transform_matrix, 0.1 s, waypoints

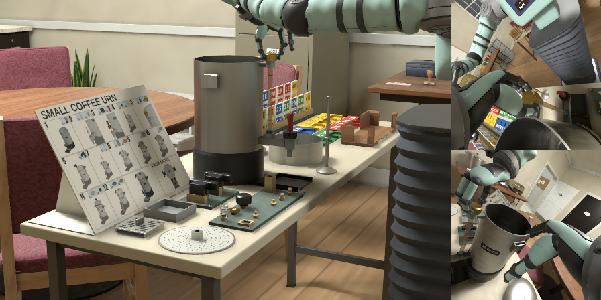R 573 -99 363, 4 36 -93, 78 57 25, 81, tips 13 -10 103, 18 89 104, 3 90 105. L 520 51 347, 0 -1 -100, 75 67 -1, 27, tips 16 -19 104, 21 -59 105, 5 -59 105. Base. Camera -259 1742 548, 46 -85 -24, -88 -48 0
right matrix: -0.625 0.780 0.039 0.573 0.738 0.573 0.356 -0.099 0.255 0.251 -0.934 0.363; gripper: 0.081; thumb: 0.013 -0.010 0.103; index: 0.018 0.089 0.104; middle: 0.003 0.090 0.105
left matrix: -0.666 0.746 -0.001 0.520 0.746 0.665 -0.010 0.051 -0.007 -0.007 -1.000 0.347; gripper: 0.027; thumb: 0.016 -0.019 0.104; index: 0.021 -0.059 0.105; middle: 0.005 -0.059 0.105
base: 0.000 0.000 0.000

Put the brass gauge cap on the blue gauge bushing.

right matrix: -0.622 0.782 0.039 0.574 0.740 0.571 0.355 -0.100 0.255 0.250 -0.934 0.362
left matrix: -0.640 0.768 0.000 0.520 0.768 0.640 -0.003 0.051 -0.002 -0.001 -1.000 0.347; gripper: 0.013; thumb: 0.015 -0.021 0.104; index: 0.020 -0.058 0.104; middle: 0.005 -0.057 0.105
